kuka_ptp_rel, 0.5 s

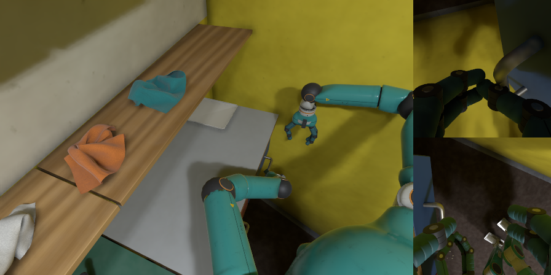R joints 107 83 -88 92 -78 79 -10, 533 -360 878, -1 1 -100, -75 -66 0, 55, tips 0 -37 145, 12 35 146, -12 35 147. L joints 113 8 -109 81 -146 49 140, 513 -212 732, 58 -39 -71, 81 23 54, 0, tips 0 3 143, 12 -5 146, -12 -5 146. Torso joints 405. Base. Camera 62 293 1659, 64 -30 -71, -49 -87 -7

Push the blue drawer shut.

R: PTP_REL {A1 0.01, A2 -0.06, A3 0.00, A4 -0.07, A5 0.00, A6 0.02, A7 -0.01}
R: GRIP(55.8)
L: PTP_REL {A1 -0.18, A2 0.23, A3 0.10, A4 -0.02, A5 -0.10, A6 -0.10, A7 -0.22}
